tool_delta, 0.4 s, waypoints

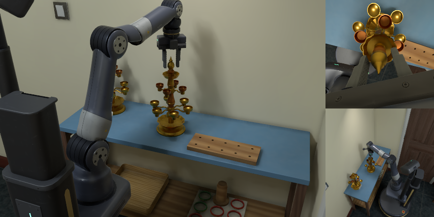R 30 463 1292, -1 100 0, 98 0 19, 43. Base. Camera 774, -1 46 89, 100 1 0

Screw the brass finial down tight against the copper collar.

R500500499500500501478 B500500500
